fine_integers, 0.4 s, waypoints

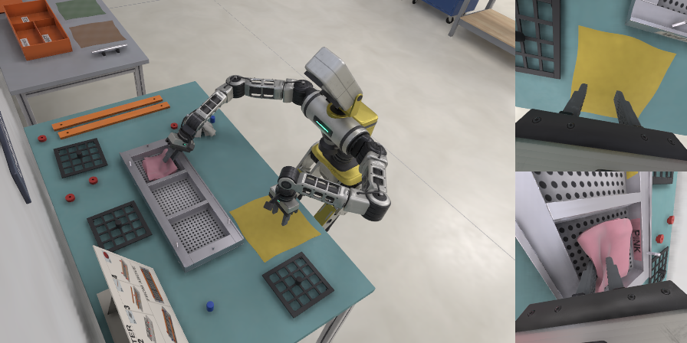R 666 -296 37, 62 0 -78, 78 0 62, 19. L 459 224 122, 0 0 -100, 1 -100 0, 50. Base. Camera 1080 845 1267, -43 -54 -73, -84 54 9
66553,-29618,3665,18342,18329,6430,1892,45927,22380,12208,31415,114,16,4967,0,0,0

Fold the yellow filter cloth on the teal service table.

64981,-29572,5915,18574,18573,6113,2192,45924,22383,12209,31415,116,16,4967,0,0,-1
